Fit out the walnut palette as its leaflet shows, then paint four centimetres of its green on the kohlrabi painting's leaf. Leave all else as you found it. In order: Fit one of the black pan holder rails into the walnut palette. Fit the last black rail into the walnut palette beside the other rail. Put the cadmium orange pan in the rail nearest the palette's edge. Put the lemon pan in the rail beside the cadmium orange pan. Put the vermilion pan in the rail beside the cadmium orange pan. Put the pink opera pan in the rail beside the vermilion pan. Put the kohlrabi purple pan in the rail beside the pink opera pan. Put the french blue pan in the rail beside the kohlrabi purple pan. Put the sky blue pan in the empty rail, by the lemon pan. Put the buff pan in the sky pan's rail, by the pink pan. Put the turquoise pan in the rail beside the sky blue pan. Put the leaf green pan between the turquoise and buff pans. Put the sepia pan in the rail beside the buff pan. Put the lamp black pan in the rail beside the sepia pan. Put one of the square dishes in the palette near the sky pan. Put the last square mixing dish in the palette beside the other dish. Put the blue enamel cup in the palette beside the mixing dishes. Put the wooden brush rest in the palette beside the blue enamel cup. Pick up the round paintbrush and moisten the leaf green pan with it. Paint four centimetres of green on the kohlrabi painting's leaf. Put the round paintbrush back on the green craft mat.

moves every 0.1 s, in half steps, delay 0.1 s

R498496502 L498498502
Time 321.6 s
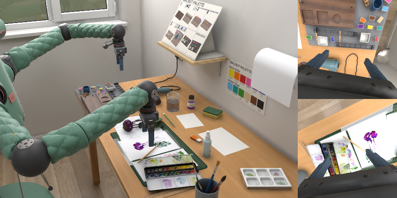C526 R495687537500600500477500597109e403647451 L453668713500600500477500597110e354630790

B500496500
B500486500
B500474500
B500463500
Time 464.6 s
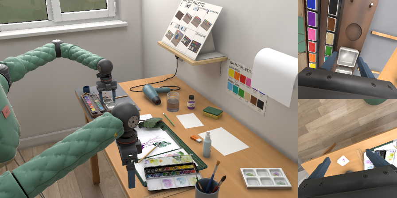C526 R479672457500600500477500597109e378647389 L437707671500600500592500538062e346650759

L498494502
L498474502
L493454505
L478450523
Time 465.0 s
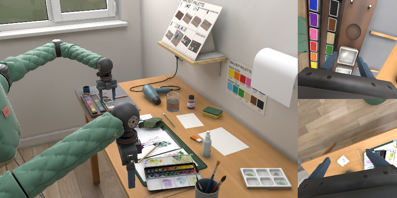C526 R479672457500600500477500597109e377647389 L437704671500600500592500538062e346650759

L463456545
L448474565
L441490574e412500523
L438498578e404502522
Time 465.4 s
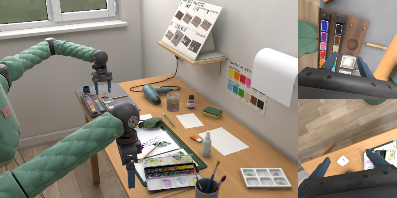C526 R479672457500600500477500597109e377647389 L428697681501600500592499538062e335648763

L438498578e407506517
L438498576e407506513
L436498578
L436500578
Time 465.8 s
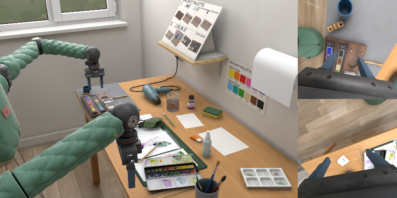C526 R479672457500600500477500597109e378647389 L415697698501600500592499538062e312648767

L436498578
L436498578
L441500574
L453508558
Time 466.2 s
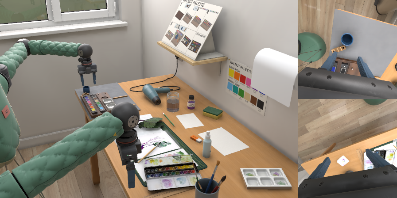C526 R479672457500600500477500597109e378647389 L401697715501600500592500538062e289650767

L468514538
L485514518
L495508507
L498504500
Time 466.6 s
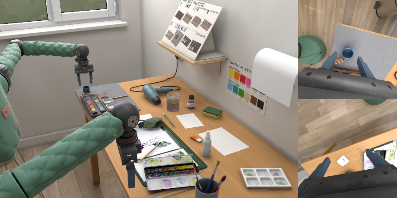C526 R479672457500600500477500597109e378647389 L396700722500600500592500538062e277651766

hold
L498498500
hold
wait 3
L500508502
